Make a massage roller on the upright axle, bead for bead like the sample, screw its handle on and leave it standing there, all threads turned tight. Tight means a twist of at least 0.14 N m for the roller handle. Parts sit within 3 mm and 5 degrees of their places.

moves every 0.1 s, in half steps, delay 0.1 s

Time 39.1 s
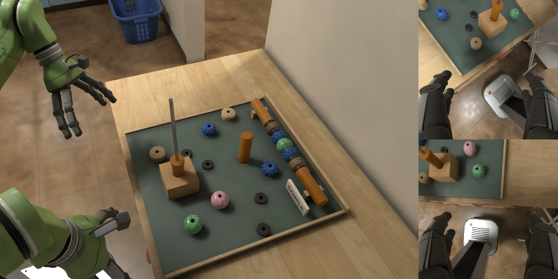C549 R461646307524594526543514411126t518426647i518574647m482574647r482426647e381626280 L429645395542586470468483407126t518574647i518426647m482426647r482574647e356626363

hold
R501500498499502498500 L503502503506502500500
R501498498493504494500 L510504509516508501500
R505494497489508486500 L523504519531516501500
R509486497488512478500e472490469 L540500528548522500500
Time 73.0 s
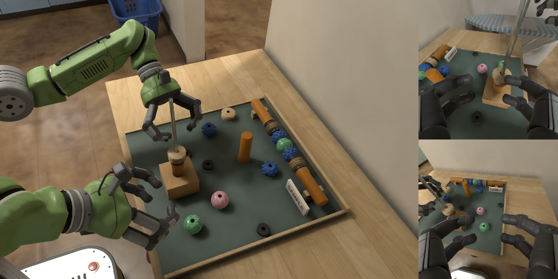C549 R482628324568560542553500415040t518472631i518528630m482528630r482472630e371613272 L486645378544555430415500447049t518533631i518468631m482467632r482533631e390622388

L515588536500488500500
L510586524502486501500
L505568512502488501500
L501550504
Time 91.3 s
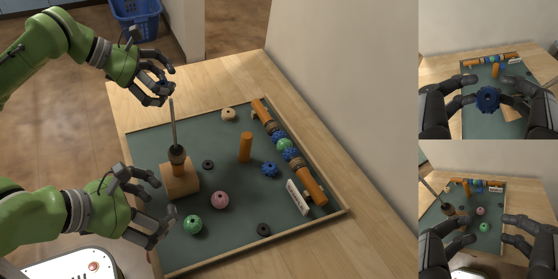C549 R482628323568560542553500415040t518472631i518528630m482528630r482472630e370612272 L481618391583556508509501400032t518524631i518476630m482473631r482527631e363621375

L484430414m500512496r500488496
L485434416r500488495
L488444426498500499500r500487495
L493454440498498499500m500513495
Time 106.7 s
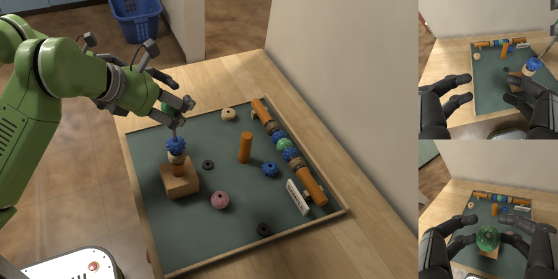C549 R488612370562564545558500419029t518477631i518523631m482525631r482474631e408610290 L454628399579560513516500401053t518534634i518465634m482466634r482534634e338616364

R499570498m500478489
R497566497
R497552497r500523489
R498538499m500477489
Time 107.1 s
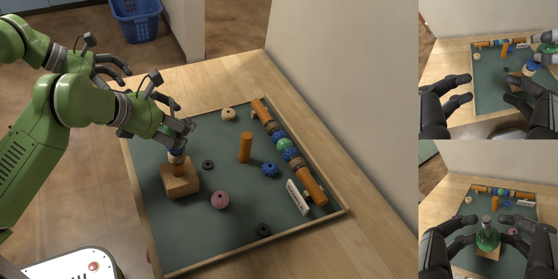C549 R487627370562564545558500419029t518477631i518523631m482525631r482474631e405614286 L454628399579560513516500401053t518534634i518465634m482466634r482534634e338616364

R500522500
Rr500524489
Rm500477488
Rr500524488
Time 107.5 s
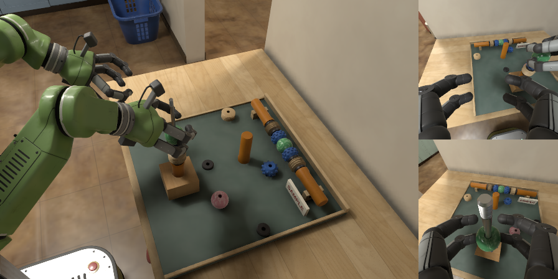C549 R488631370562564545558500419029t518477631i518523631m482525631r482475631e404615285 L454628399579560513516500401053t518534634i518465634m482466634r482534634e338616364

Rm500476488
Rt500498502i500502502m500500502r500500502
Rt500488510i500513510m500511510r500490510
Rt500472516i500531517m500529516r500471516
Rt500457514i500539515m500538514r500463514
Ri500534507m500534507r500466507
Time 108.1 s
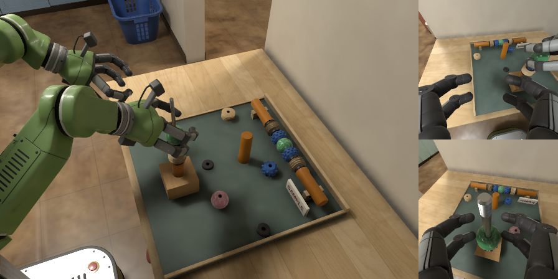C549 R488630370562564545558500419054t518465641i518535641m482536641r482464641e404615285 L454628399579560513516500401053t518534634i518465634m482466634r482534634e338616364

Rr500481501
Rt500490498i500512498m500511498r500488498
hold
Rr500496499
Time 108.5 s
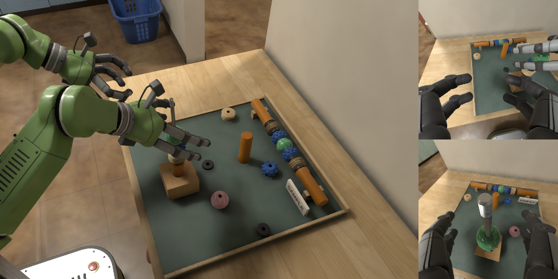C549 R488630370562564545558500419123t518430648i518570648m482570648r482430648e404615285 L454628399579560513516500401053t518534634i518465634m482466634r482534634e338616364

R497500497t500504500i500498500m500498500r500502500
R488498490t500513500i500492500m500492500r500509500
R478494481500498500500i500489500m500488500r500512500
R472484467501494498500t500509499i500490499m500489499r500511499
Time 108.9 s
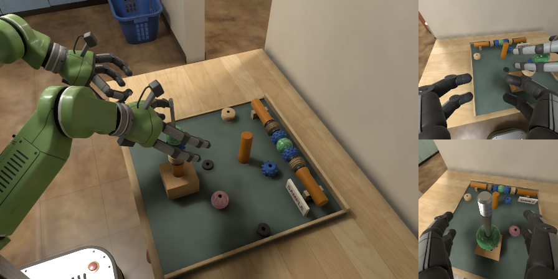C549 R487631369562564545558500419121t518432647i518570647m482570647r482430647e403615284 L454628399579560513516500401053t518534634i518465634m482466634r482534634e338616364

R470478454503490497500t500506499i500490499m500489499r500511499
R475470443504484495500i500489500m500489500r500511500
R485468439506480493500t500505500i500488500m500487500r500512500e451498463
R501468440506478493500t500505500i500488500m500487500r500513500e455504483
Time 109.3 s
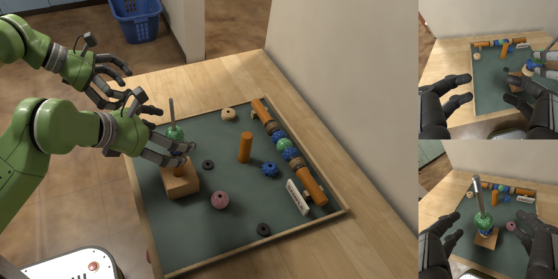C549 R482627363561563549562501422099t518442646i518558646m482557646r482443646e396614275 L454628399579560513516500401053t518534634i518465634m482466634r482534634e338616364

R516474446507478492500t500507500i500488500m500488500r500512500e465512504 Le498498499
R535486460509480492500t500508500i500488500m500489500r500512500e483512522
R550500473509482492500t500509500i500495500m500495500r500505500e506516531
R564518488509486492500t500509500i500495500m500495500r500505500
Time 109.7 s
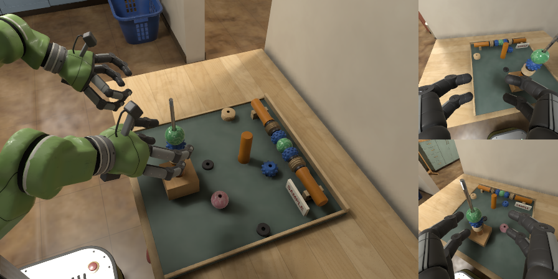C549 R482621351556557560574500432078t518449646i518544647m482542646r482457646e389615275 L454627399579560513516500401053t518534634i518465634m482466634r482534634e338616364

R575532499509490492500t500509500i500496500
R580542511508494494500t500499500i500497500r500503500
R582548520506498493500t500506499i500486498m500487498r500513498
R579552529506502495500t500502500i500499500m500499500r500501500
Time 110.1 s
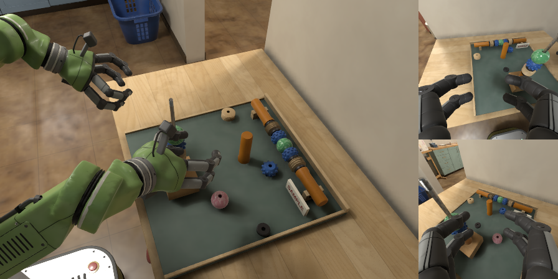C549 R498626350552550570580500440061t518460646i518537647m482536646r482463647e397620282 L454628399579560513516500401053t518534634i518465634m482466634r482534634e338617364

R575554535506504495500t500506499i500494499m500495499r500505499
R574554540506504495500t500502501i500506501m500506501r500494501
R572554544506506493500
R573554549506508493500
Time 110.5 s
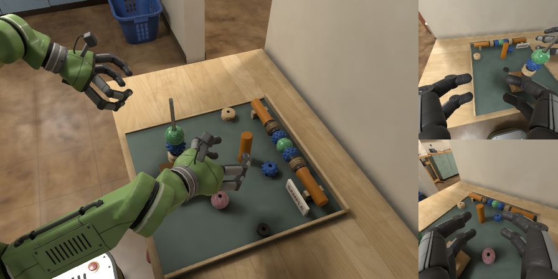C549 R514637357554545571579500439052t518464646i518532646m482531646r482468646e409623286 L454628399579560513516500401053t518534634i518465634m482466634r482534634e338617364

R573554551506508493500i500502500
R570556554506510493500
R565558555506510495500
R556558552506510495500
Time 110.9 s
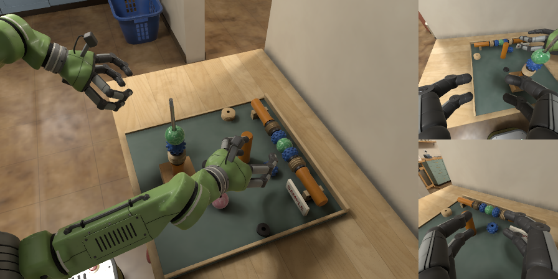C549 R530648367560539570576500435056t518464647i518536647m482536647r482464647e422624292 L454628399579560513516500401053t518534634i518465634m482466634r482534634e338617364

R547552545506508495500
R532546532
R517534522501504498500
R505524512501502498500
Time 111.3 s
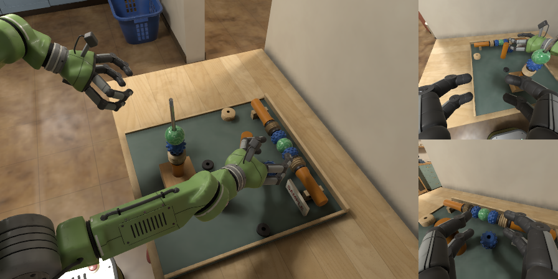C549 R541659375565535568572501431056t518464647i518536647m482536647r482464647e433623299 L455628399579560513516500401053t518534634i518465634m482466634r482534634e338617364

R501516504
hold
hold
R498498501
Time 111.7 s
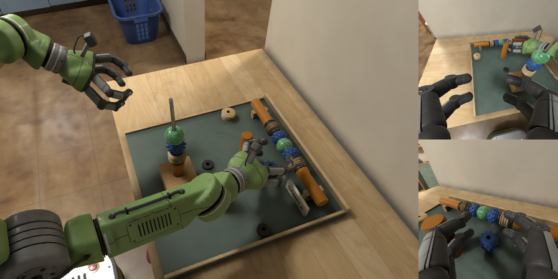C549 R542663377565534567572500430056t518464647i518536647m482536647r482464647e434624300 L454628399579560513516500401053t518534634i518465634m482466634r482534634e338617364

hold
hold
hold
R498512499e505486504 Le494484498
R498524499e509488505
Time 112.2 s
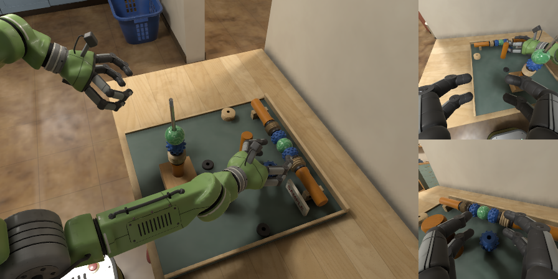C549 R542663377565534567572500430056t518464647i518536647m482536647r482464647e434624300 L454628399579560513516500401053t518534634i518465634m482466634r482534634e338617364

R498532499
R496536499
R500526500
R498518499
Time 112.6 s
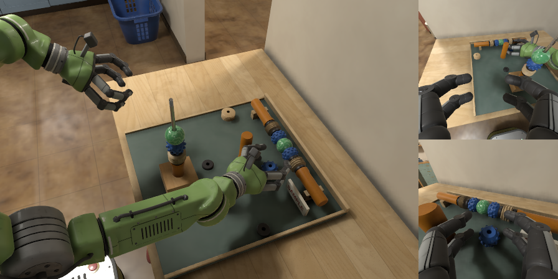C549 R542669377565534567572500430056t518464647i518536647m482536647r482464647e436623301 L454628399579560513516500401053t518534634i518465634m482466634r482534634e337615364

R499508498
hold
hold
hold
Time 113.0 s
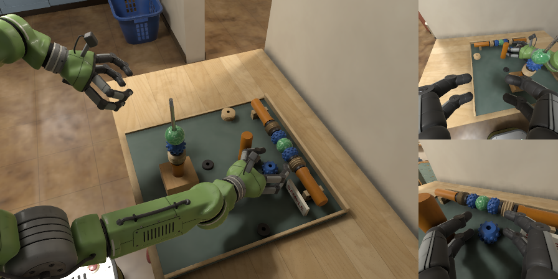C549 R542671377565534567572500430056t518464647i518536647m482536647r482464647e437623301 L454628399579560513516500401053t518534634i518465634m482466634r482534634e337615364

R498500499t500506500i500494500m500494500r500506500
Rt500512500i500489500m500489500r500511500
Rt500503499i500495499m500495499r500505499
Rt500507498i500489498m500489498r500511498
Rt500509497i500486496m500485496r500515496
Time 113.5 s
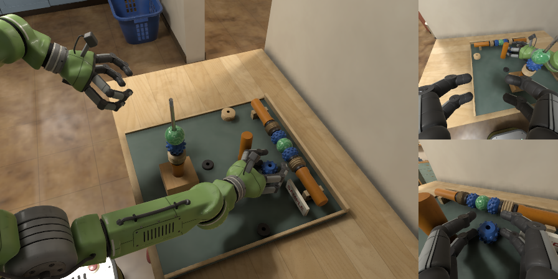C549 R542671377565534567572500430042t518472647i518530647m482530647r482470647e437623301 L454628399579560513516500401053t518534634i518465634m482466634r482534634e337615364

Rt500511497i500486496m500484496r500516496
Ri500491497
Ri500497499
Rt500500501
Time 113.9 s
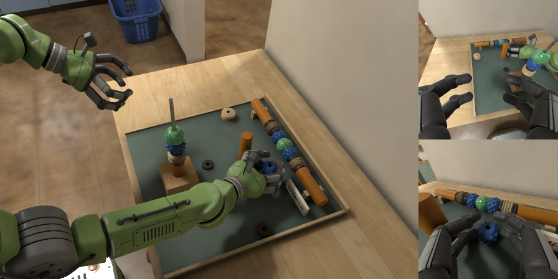C549 R542671377565534567572500430018t518481644i518515642m482528646r482472646e437623301 L454628399579560513516500401053t518534634i518465634m482466634r482534634e337615364

Rt500500501i500500501
hold
R498496499t500499500i500501501m500486497r500514497
R496486499t500494503i500510504m500496501r500505501
R495472496t500494502m500495500
R489452488500502500500m500494500r500506500
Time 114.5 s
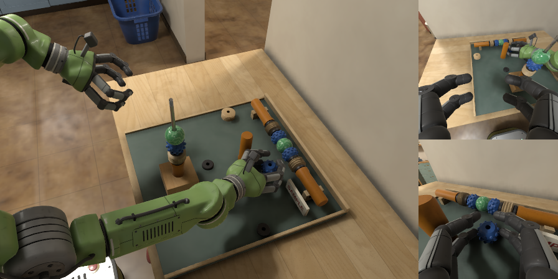C549 R542670377565534567572500430025t518478646i518519645m482529647r482471647e437623301 L455628399579560513516500401053t518534634i518465634m482466634r482534634e337615364

R480436477500504500500m500493499r500507499
R465422463500508500500i500501500m500492499r500508498
R451416452501510498500m500491499r500509498e428500462
R443418446501510498500r500510498e421506458
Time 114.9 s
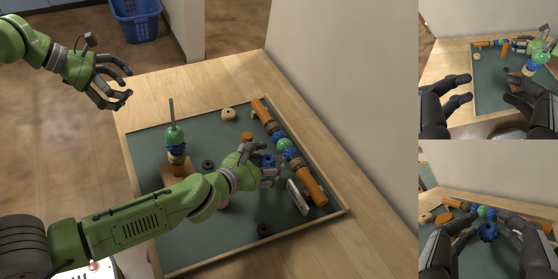C549 R537657371568535565569500428032t518476646i518524647m482529648r482471648e429622297 L455628399579560513516500401053t518534634i518465634m482466634r482534634e337615364

R439422445500508500500m500490498r500511498e423500458 Le500498500
R437422446502508501500m500489497r500511497
R434422449502508501500m500488497r500512497
R429424456500506500500
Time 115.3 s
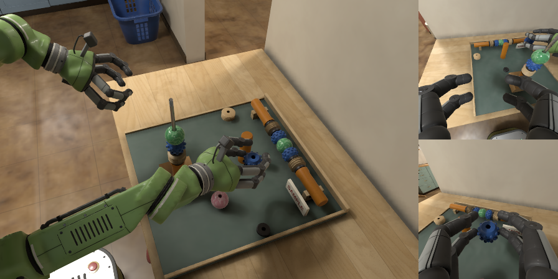C549 R525641360572535560564500423032t518476646i518525647m482528648r482472648e413622289 L454628399579560513516500401053t518534634i518465634m482466634r482534634e337615364

R425422463501504498500m500487497r500513497
R421422472501504498500m500486496r500514496
R418424482
R414426494502502501500m500485496r500515496
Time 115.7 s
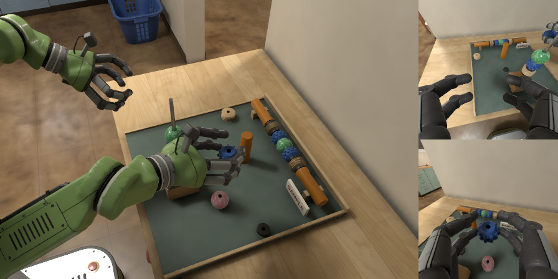C549 R510625353574534557561500421032t518476646i518525647m482528648r482472647e398618281 L454628399579560513516500401053t518534634i518465634m482466634r482534634e337615364

R413428499502502501500m500485495r500515495
R410430507500502500500m500484495r500516495e467488455
R409434513500502500500m500483494e483506458 Le502506501
R408436517r500517495
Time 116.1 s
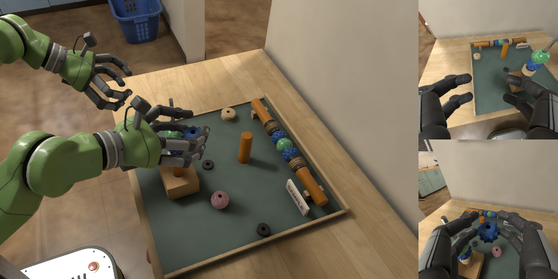C549 R492610352576534556560500420033t518476646i518525647m482528647r482472647e389613273 L454628399579560513516500401053t518534634i518465634m482466634r482534634e337615364

R409438519500502500500m500482494r500518495
R422448519
R437460517m500481494r500519494
R456474514
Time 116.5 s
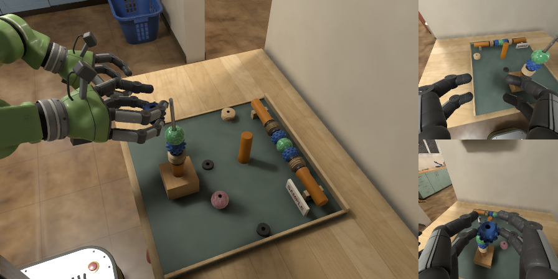C549 R475598355577534554558500419033t518476646i518525647m482528647r482472647e390612264 L454628399579560513516500401053t518534634i518465634m482466634r482534634e338615364

R472484510m500480494r500520494
R486494506500500500500r500521494
Rm500479494
R498500501m500478494r500522493
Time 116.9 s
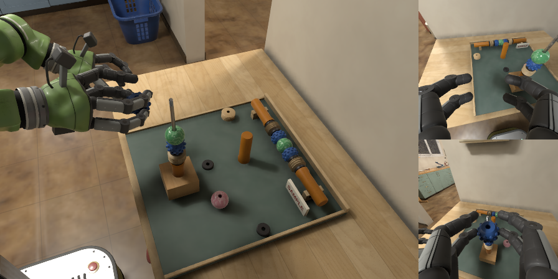C549 R470595357577534555558500419033t518476646i518525647m482528647r482472647e393612263 L454628399579560513516500401053t518534634i518465634m482466634r482534634e337615364

hold
R500500500m500477493r500523493
R507500506
R515500513m500476493r500524493e507510525
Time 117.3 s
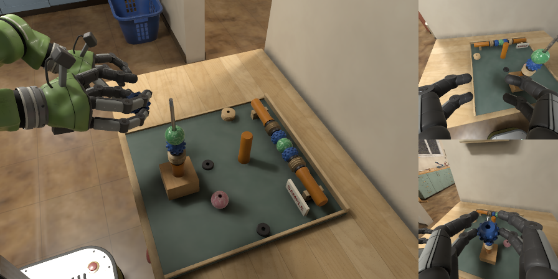C549 R470595357576534555558500419033t518476646i518525647m482528647r482472647e393612263 L454628399579560513516500401053t518534634i518465634m482466634r482534634e337615364

R525500520m500476492r500524492e513520539 Le502502501
R533500524m500475492r500525492e516516546
R538498528e516508546
R538500528m500474492r500526491e517504542
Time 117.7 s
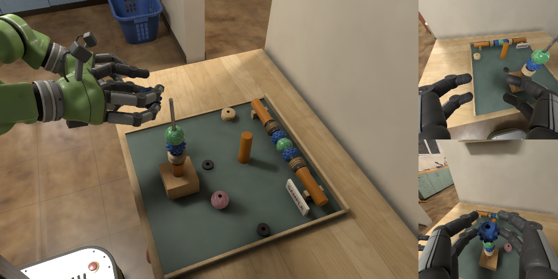C549 R476596361576534555558500419033t518476646i518525647m482527647r482472647e395615269 L454628399579560513516500401053t518534634i518465634m482466634r482534634e338616364

R534500527m500474491e518504539
R527502521m500473491r500527491e514502531
R519504514e509502519
R512508508r500528490e503502509
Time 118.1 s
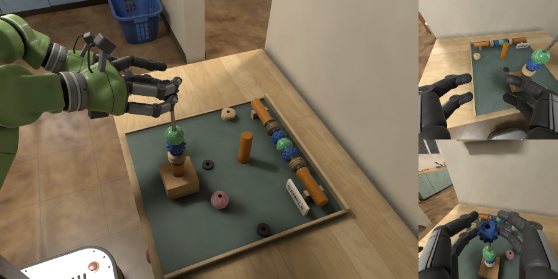C549 R483596367576534555558500419033t518476646i518525647m482527647r482472647e399615277 L454628399579560513516500401053t518534634i518465634m482466634r482534634e337615364

R505512504m500472490e499502502
R500514500r500529490e495504496
R498516499m500471490r500529489e495506494
R498514499r500530489
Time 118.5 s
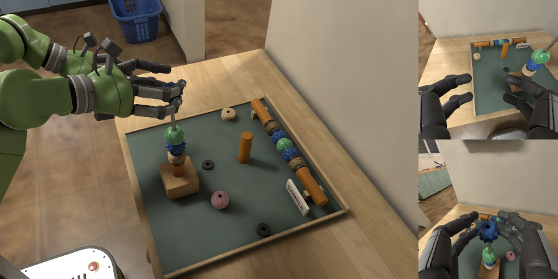C549 R484598368576534555558500419033t518476646i518525647m482527647r482472647e399616278 L454628399579560513516500401053t518534634i518465634m482466634r482534634e338616364

R498510499m500470489
Rr500531489
Rr500531488
Rm500469489
Rm500469488r500532488
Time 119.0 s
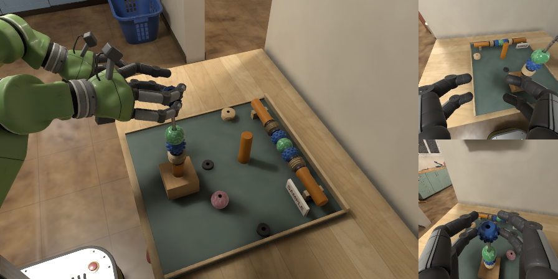C549 R484600367576534555558500419033t518476646i518525647m482527647r482473647e399616277 L454628399579560513516500401053t518534634i518465634m482466634r482534634e338616364

Rm500468488e497488495 Le494484498
R500514500r500533487
R501532498
R499554498m500467487
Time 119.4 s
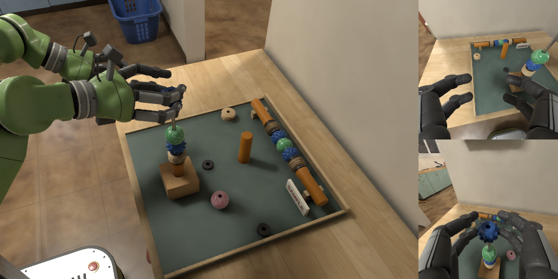C549 R484602367576534555558500419033t518476646i518525647m482527647r482473647e398615276 L454628399579561513516500401053t518534634i518465634m482466634r482534634e337614364

R499562498r500534486
R498566499m500466487
R500558500m500466486
R500544500m500465486r500535486
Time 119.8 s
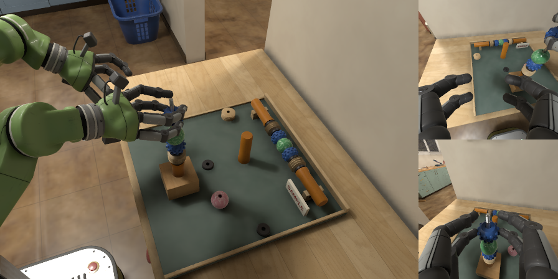C549 R484615367577534555558500419033t518476646i518525647m482527647r482473647e396617272 L454628399579560513516500401053t518534634i518465634m482466634r482534634e337614364

R501530498r500535485
R498516499
R498506499m500464485r500536485
hold
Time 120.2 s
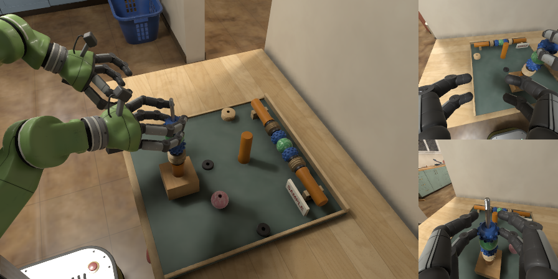C549 R484620367577534555558500419033t518476646i518525647m482527647r482473647e395618271 L454628399579560513516500401053t518534634i518465634m482466634r482534634e337614364

hold
Rm500463484r500537484
hold
R502502501
Rm500462484r500538484
Rr500538483
Rm500462483
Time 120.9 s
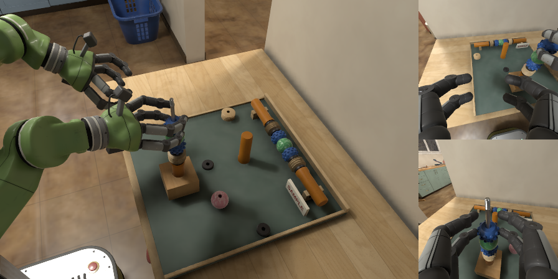C549 R484620367576534555558500419033t518476646i518525647m482527647r482473647e395618271 L454628399579560513516500401053t518534634i518465634m482466634r482534634e337614364

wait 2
Rt500495500i500505500m500466485r500533485e500498500 L512510501499500502500t500495497i500505497m500504497r500495497e516516509
Rt500490500i500510500m500472487r500528487e500496500 L528522504499500504500m500505497e536528519
Rm500473488r500527488 L550538508498500508500i500505497e558532530
R502502501m500474488r500525488 L566550509499500512500i500503499m500504499r500497499
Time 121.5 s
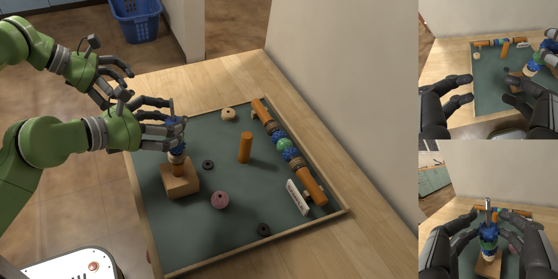C549 R484620367577534555558500419041t518471646i518528647m482527647r482473646e395618271 L457630399578561513516500401046t518531632i518469632m482468632r482531632e340617366

Rm500475490r500524490 L581556509497502516500
Rm500477491r500523491 L586560505497502516500
Rm500478491r500522492 L590560499497504516500t500499500i500501500
R497500497m500479492r500521493 L590560493497504516500
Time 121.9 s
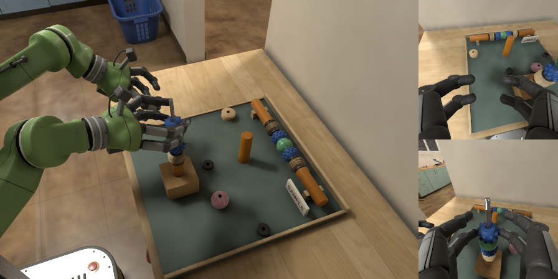C549 R484620367577534555558500419052t518466646i518534647m482527645r482473645e395618271 L472641401572569511515500401042t518529631i518471630m482472631r482529631e357622373

R485498487m500480493r500519493 L590556485497506516500
R471498473499500502500m500481494r500518494 L588556476499508516500
R461498449498502506500m500483495r500517495 L585556467499510518500
R459498426495502509500m500486496r500514496 L579556459499510518500
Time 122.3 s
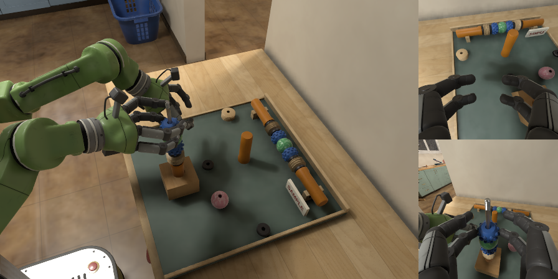C549 R481620365576535554558500419052t518466646i518534647m482525644r482474644e393617268 L491654398563577508512500401040t518528631i518472630m482472631r482528631e377623378

R476502405490504514500m500506502r500497502 L566552459498510514500
R496508393487506517500m500519506r500482506 L551552463499508512500
R510512388486508519500m500520505r500480505 L530544476500506508500
R514516389486506519500m500514503r500485503 L517536486
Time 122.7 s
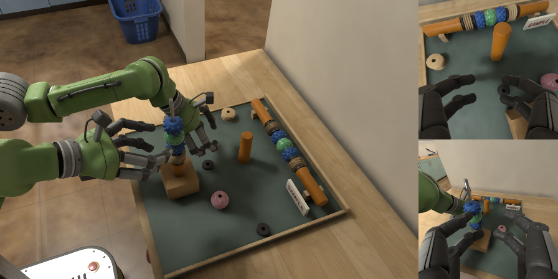C549 R477622347574545550556500417052t518466646i518534647m482520644r482481644e382611258 L505665390554584503505500400040t518528631i518472630m482472631r482528631e394621380

R512512403489504517500m500507501 L504524495
R509510421492504514500 L500514500
R506506443493502510500 L498506501
R502506463496502507500 L498502499500500500500
